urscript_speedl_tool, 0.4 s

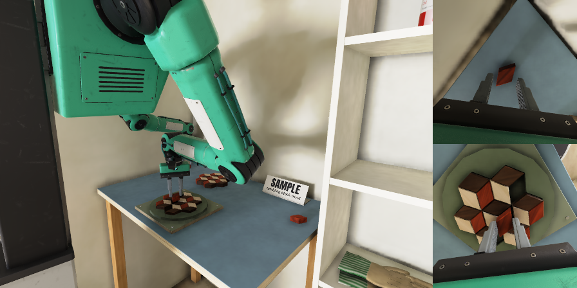R -161 385 875, 0 100 0, -96 0 -27, 28. L -177 409 1386, 1 100 0, 97 -1 -23, 42. Camera 452, 0 21 98, 100 0 0

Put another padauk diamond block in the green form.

speedl(in_tool([-0.001, 0.007, 0.002, 0.00, 0.00, -0.01]), a=5) # right
rq_move(255) # right
speedl(in_tool([0.003, 0.001, -0.002, 0.01, -0.01, 0.02]), a=5) # left
rq_move(158) # left
